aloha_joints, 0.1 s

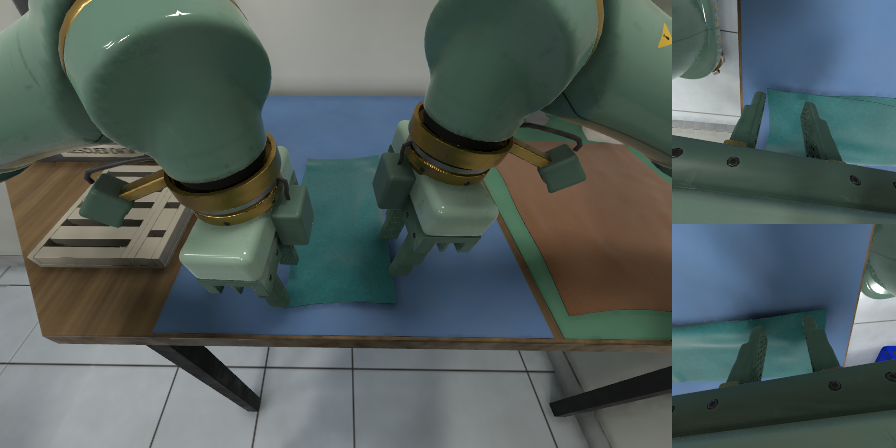R joints 116 28 -67 121 -127 127 133, 491 -66 46, 3 14 -99, -99 -10 -4, 38. L joints 118 25 -69 126 -126 127 141, 458 55 42, 4 -11 -99, 99 -10 5, 38. Torso joints 37. Base. Head 0 49. Camera 308 0 294, 66 0 -75, 0 -100 0
[2.058, 0.440, -1.199, 2.199, -2.199, 2.219, 2.460, 0.34, 2.029, 0.497, -1.170, 2.115, -2.219, 2.216, 2.318, 0.35, 0.037, 0.000, 0.000, 0.000, 0.000, 0.852]

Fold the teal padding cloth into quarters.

[2.026, 0.421, -1.204, 2.200, -2.234, 2.216, 2.550, 0.34, 2.001, 0.458, -1.169, 2.176, -2.248, 2.245, 2.471, 0.35, 0.037, 0.000, 0.000, 0.000, 0.000, 0.850]
